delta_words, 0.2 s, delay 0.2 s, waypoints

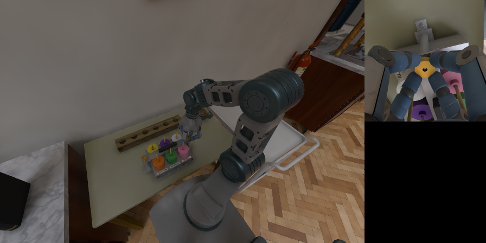R 35 617 430, -6 100 -3, -51 -5 -86, 22, tips 0 -21 158, 21 0 158, 0 20 158, -20 0 158. Base. Camera 754, 0 76 65, 100 0 0

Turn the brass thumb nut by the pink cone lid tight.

R near 1 tipnear 3 cw 55 tipright 2 close 15t500509496i491500496m500491495r511500495 B500500500
